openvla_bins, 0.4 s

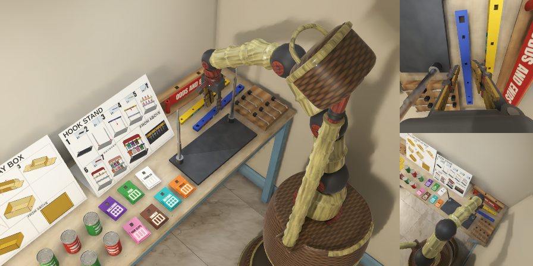R 62 -127 1934, 6 56 83, -74 -53 41, 37. Base. Camera 1481, 1 -63 -78

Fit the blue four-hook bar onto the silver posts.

135 119 133 128 126 126 73 128 128 128
